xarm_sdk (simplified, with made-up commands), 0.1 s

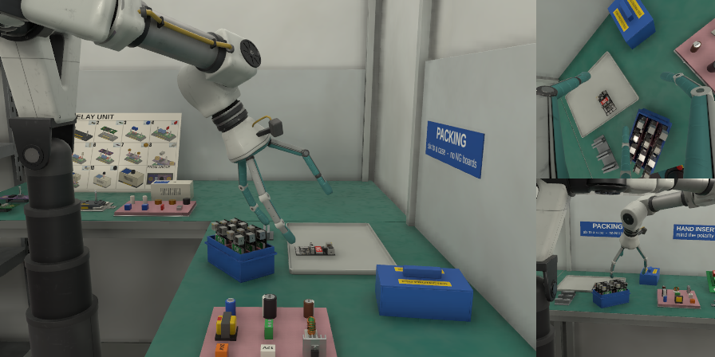R 559 -217 926, 52 12 -85, -79 -31 -53, 147, tips 0 -80 199, 69 40 200, -69 40 199. Camera 522 -1037 1162, -1 98 -20, 100 1 0
arm.set_servo_cartesian([559.2, -217.4, 925.8, -148.0, -3.7, -71.1])
arm.set_gripper_position(716)
arm.move_thumb(0.0, -80.2, 199.4)
arm.move_index(69.1, 40.1, 199.5)
arm.move_middle(-69.2, 40.2, 199.4)

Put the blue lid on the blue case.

arm.set_servo_cartesian([620.8, -248.1, 923.7, -144.0, -4.0, -78.9])
arm.set_gripper_position(739)
arm.move_thumb(0.0, -82.2, 199.4)
arm.move_index(71.0, 41.4, 199.0)
arm.move_middle(-71.5, 41.5, 198.9)
